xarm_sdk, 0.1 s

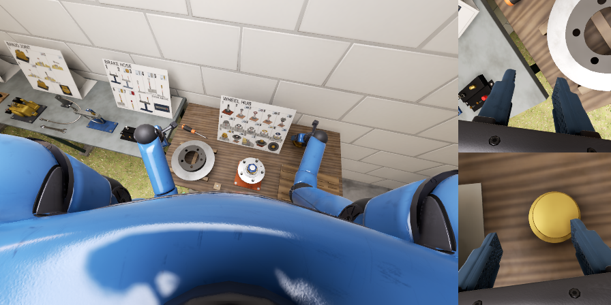R 579 -398 80, 46 -3 -89, -7 -100 0, 81. L 425 350 247, 39 16 -91, -77 -48 -41, 44. Base. Camera 89 5 917, 40 3 -92, 8 -100 0
right.set_servo_cartesian([578.7, -397.8, 80.0, -179.8, -27.3, -4.1])
right.set_gripper_position(729)
left.set_servo_cartesian([425.5, 350.4, 246.5, -155.5, -4.0, -59.7])
left.set_gripper_position(401)
base.move(0.0, 0.0, 0.0)

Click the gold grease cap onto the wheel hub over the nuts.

right.set_servo_cartesian([605.9, -422.3, 75.6, -180.2, -27.9, -7.9])
left.set_servo_cartesian([425.3, 350.4, 246.5, -155.5, -4.0, -59.7])
base.move(-0.1, 0.0, 0.0)
